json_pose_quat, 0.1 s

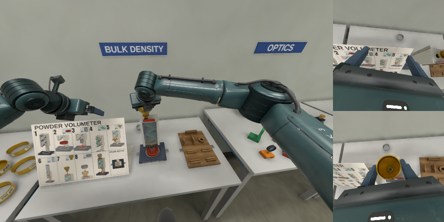R 566 104 338, 63 22 -75, 33 -94 1, 63. L 508 336 344, 70 0 -72, -2 -100 -1, 106. Base. Camera 119 0 606, 84 0 -54, 0 -100 0
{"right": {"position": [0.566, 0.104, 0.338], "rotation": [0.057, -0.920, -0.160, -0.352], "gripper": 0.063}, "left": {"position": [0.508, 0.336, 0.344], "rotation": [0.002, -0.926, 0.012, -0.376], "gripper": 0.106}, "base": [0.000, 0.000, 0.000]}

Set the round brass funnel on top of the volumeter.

{"right": {"position": [0.566, 0.104, 0.335], "gripper": 0.053}, "left": {"position": [0.507, 0.336, 0.344]}}
